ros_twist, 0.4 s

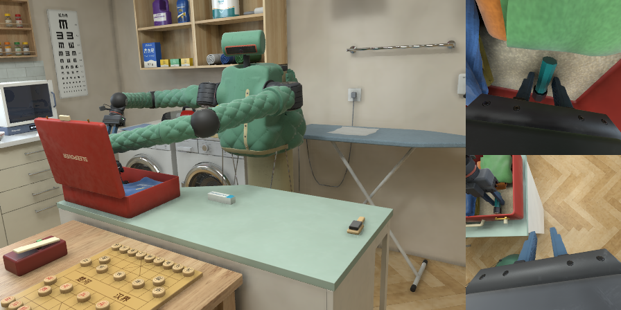R 546 -543 999, 49 9 -86, 18 -98 0, 27. L 699 -318 823, -30 0 -95, 1 -100 -1, 36. Base. Camera 1809 1148 1375, -78 -57 -24, -58 81 -5

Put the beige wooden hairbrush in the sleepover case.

right_twist: {linear: {x: 0.000, y: 0.000, z: 0.000}, angular: {x: 0.00, y: 0.00, z: 0.00}}
right_gripper: {position: 0.027}
left_twist: {linear: {x: 0.002, y: -0.001, z: 0.028}, angular: {x: -0.02, y: 0.00, z: -0.02}}
left_gripper: {position: 0.036}
cmd_vel: {linear: {x: 0.000, y: 0.000}, angular: {z: 0.000}}
